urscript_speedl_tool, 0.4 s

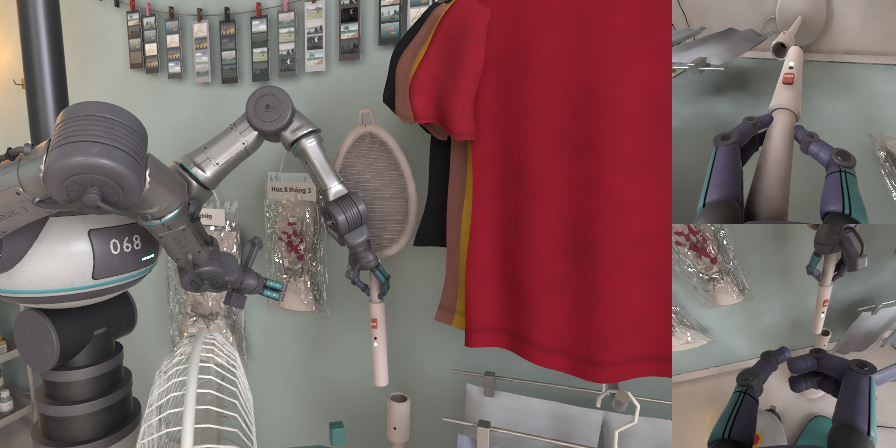R -103 240 745, 48 48 74, 84 0 -55, 0, tips 0 0 96, 8 8 72, -8 8 72. L 72 274 851, 32 91 25, -85 16 50, 13, tips 0 11 94, 8 -14 97, -8 -13 97. Camera 1025, 0 17 99, 100 0 0

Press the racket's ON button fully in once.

speedl(in_tool([0.006, 0.014, 0.098, 0.06, 0.20, -0.02]), a=5) # right
rq_move(255) # right
set_thumb([0.000, 0.000, 0.000]) # right
set_index([0.000, 0.000, 0.000]) # right
set_middle([0.000, 0.000, 0.000]) # right
speedl(in_tool([0.034, 0.093, -0.089, 0.22, 0.06, 0.62]), a=5) # left
rq_move(254) # left
set_thumb([0.000, 0.002, 0.004]) # left
set_index([0.000, 0.003, -0.003]) # left
set_middle([0.000, 0.000, 0.000]) # left
